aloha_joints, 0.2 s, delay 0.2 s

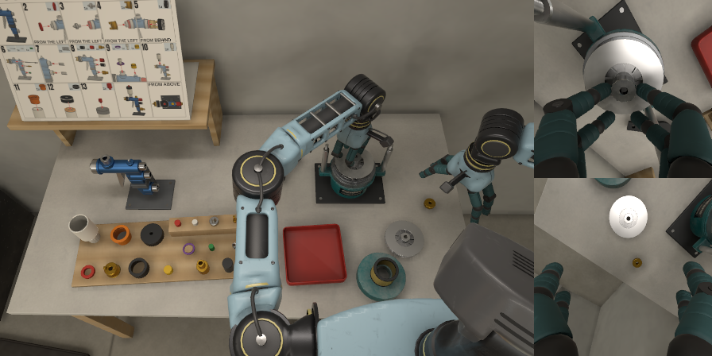R joints 105 51 -95 117 101 -91 28, 413 -169 215, 0 0 -100, 79 61 0, 112, tips 19 -72 128, 19 72 127, -19 72 128, -19 -72 128. L joints 92 10 -95 60 -86 87 -165, 564 37 144, 0 0 -100, -82 57 0, 25, tips 18 21 131, 19 -20 131, -19 -17 130, -19 17 130. Torso joints 647. Base. Camera -10 200 1032, 49 5 -87, 2 -100 -4
[1.600, 0.166, -1.654, 1.045, -1.508, 1.515, -2.874, 0.22, 0.018, 0.021, 0.131, 0.019, -0.020, 0.131, -0.019, -0.017, 0.130, -0.019, 0.017, 0.130, 1.836, 0.898, -1.664, 2.045, 1.763, -1.596, 0.482, 1.00, 0.019, -0.072, 0.128, 0.019, 0.072, 0.127, -0.019, 0.072, 0.128, -0.019, -0.072, 0.128, 0.647, 0.000, 0.000, 0.000]

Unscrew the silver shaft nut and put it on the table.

[1.600, 0.166, -1.654, 1.046, -1.509, 1.515, -2.879, 0.07, 0.018, 0.008, 0.126, 0.019, 0.000, 0.123, -0.019, 0.001, 0.123, -0.019, -0.001, 0.123, 1.836, 0.899, -1.664, 2.046, 1.763, -1.595, 0.482, 1.00, 0.019, -0.072, 0.128, 0.019, 0.072, 0.127, -0.019, 0.072, 0.128, -0.019, -0.072, 0.127, 0.647, 0.000, 0.000, 0.000]
